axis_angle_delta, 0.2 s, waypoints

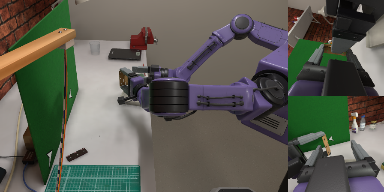R 620 210 166, 77 64 -2, 64 -77 -2, 94. L 618 269 166, 97 -23 -4, -4 0 -100, 75. Camera -91 910 673, 57 -63 -53, -72 -69 4

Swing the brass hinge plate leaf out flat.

right position: 1.1 0.3 0.0; rotation: -0.95 -0.27 0.18 0.2
left position: 0.0 0.0 0.0; gripper: 7.2
